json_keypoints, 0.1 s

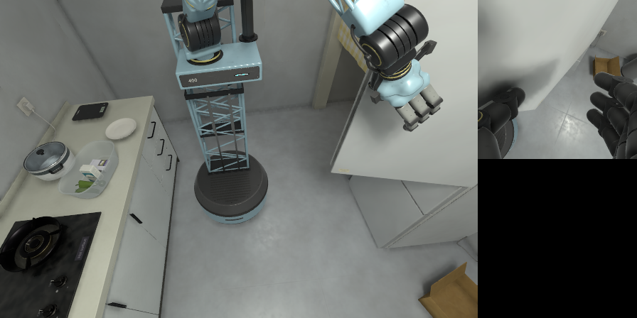R 551 565 541, -20 55 -81, 93 36 1, 93, tips 0 -58 176, 30 58 178, 0 58 178, -30 58 178. Camera 1025 102 976, -62 -1 -78, 9 99 -8
{"arm": {"points": [576.0, 498.9, 637.7, 498.8, 544.7, 540.0, 604.2, 585.4, 541.1], "thumb": [0.0, -58.1, 175.9], "index": [30.3, 58.5, 177.9], "middle": [0.0, 58.2, 178.1], "ring": [-30.3, 57.7, 178.1]}}

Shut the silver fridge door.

{"arm": {"points": [522.9, 506.5, 637.3, 443.9, 551.8, 540.1, 551.9, 593.4, 540.6], "thumb": [0.0, -60.1, 175.9], "index": [30.3, 58.5, 177.8]}}
